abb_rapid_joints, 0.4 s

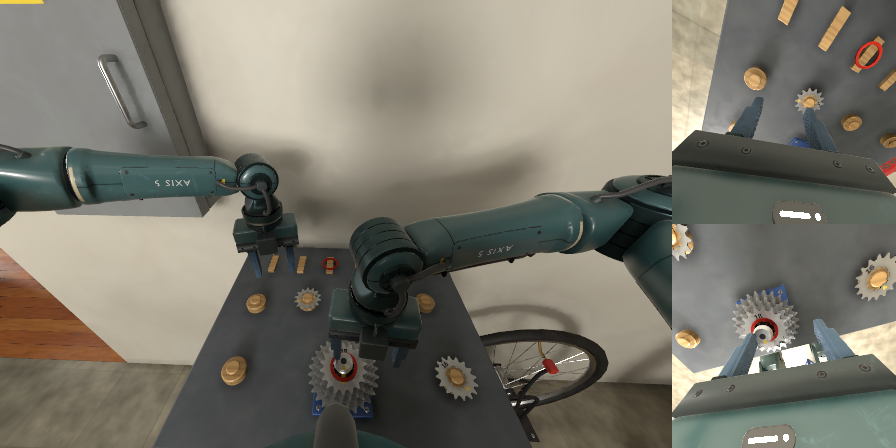R joints 94 26 -93 128 -88 86 -71, 295 -47 107, 0 1 -100, -13 -99 -1, 80. L joints 106 33 -109 98 -77 78 -105, 467 129 116, -1 0 -100, 22 -97 0, 57. Torso joints 416. Base. Head 0 35. Camera 117 0 480, 81 0 -58, 0 -100 0
T_ROB_R: MoveAbsJ [94.0,26.0,-92.7,128.1,-88.0,86.5,-70.6], vmax, fine, tool0;
T_ROB_R: g_MoveTo 79.5;
T_ROB_L: MoveAbsJ [106.3,32.6,-109.2,98.0,-77.1,78.3,-105.4], vmax, fine, tool0;
T_ROB_L: g_MoveTo 56.5;
Set_torso [416.0];
Set_base [0.0,0.0,0.0];
Set_head [0.0,35.5];

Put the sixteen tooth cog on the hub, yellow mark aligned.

T_ROB_R: MoveAbsJ [93.1,45.5,-95.4,136.3,-90.5,86.0,-93.4], vmax, fine, tool0;
T_ROB_L: MoveAbsJ [99.7,16.6,-107.9,74.1,-76.6,78.1,-112.5], vmax, fine, tool0;
Set_torso [419.0];
Set_base [-0.1,0.2,0.0];
Set_head [-0.1,35.5];
